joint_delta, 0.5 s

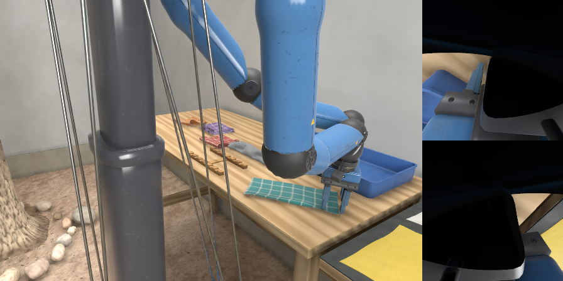R joints -13 1 90 3 -92 -23, 429 -123 16, -3 6 -100, 59 -81 -6, 39. L joints -33 33 45 -1 -81 -111, 512 -66 17, -5 4 -100, -58 81 6, 40. Torso joints 766. Base. Camera -299 -580 478, 52 79 -32, 84 -55 1

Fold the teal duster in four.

R499502489500509500500 L501508476500517500500 B500500500
